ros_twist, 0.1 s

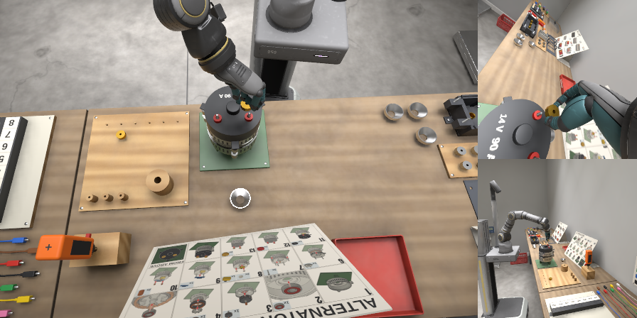R 494 -105 229, 0 0 -100, 40 92 0, 11, tips 13 23 105, 13 57 105, 5 37 54. Base. Camera 781 -99 674, -35 -2 -94, -9 100 1

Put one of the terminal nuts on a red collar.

twist: {linear: {x: -0.003, y: 0.007, z: -0.032}, angular: {x: 0.00, y: 0.01, z: 0.02}}
gripper: {position: 0.000}
thumb: {thumb_x: 0.000, thumb_y: 0.000, thumb_z: 0.000}
index: {index_x: 0.000, index_y: 0.000, index_z: 0.000}
middle: {middle_x: 0.000, middle_y: 0.000, middle_z: 0.000}
cmd_vel: {linear: {x: 0.000, y: 0.000}, angular: {z: 0.00}}
